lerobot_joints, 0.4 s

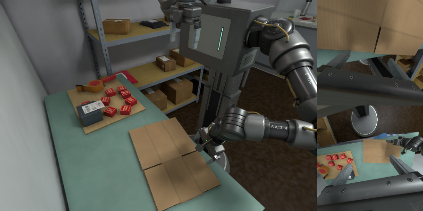R joints 138 -1 -87 112 -69 44 -147, 316 33 480, 0 0 -100, 0 100 0, 110. L joints 51 54 -75 122 -70 -16 131, 355 246 61, -5 -33 -94, -28 -90 33, 110. Torso joints 835. Base. Camera 797 508 695, -47 -63 -62, -79 61 -2
{"right_j1.pos": 138.2, "right_j2.pos": -1.0, "right_j3.pos": -86.9, "right_j4.pos": 112.1, "right_j5.pos": -68.7, "right_j6.pos": 44.4, "right_j7.pos": -146.7, "right_grip.pos": 100, "left_j1.pos": 51.0, "left_j2.pos": 54.0, "left_j3.pos": -75.2, "left_j4.pos": 121.7, "left_j5.pos": -70.0, "left_j6.pos": -15.8, "left_j7.pos": 130.9, "left_grip.pos": 100, "t1.pos": 834.5, "forward.pos": 0.0, "left.pos": 0.0, "turn_left.pos": 0.0}

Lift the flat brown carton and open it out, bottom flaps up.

{"right_j1.pos": 138.1, "right_j2.pos": -1.0, "right_j3.pos": -86.9, "right_j4.pos": 112.2, "right_j5.pos": -68.7, "right_j6.pos": 44.3, "right_j7.pos": -146.6, "right_grip.pos": 100, "left_j1.pos": 64.3, "left_j2.pos": 39.2, "left_j3.pos": -91.2, "left_j4.pos": 124.0, "left_j5.pos": -72.3, "left_j6.pos": -24.8, "left_j7.pos": 130.8, "left_grip.pos": 100, "t1.pos": 834.9, "forward.pos": 0.0, "left.pos": 0.0, "turn_left.pos": 0.0}
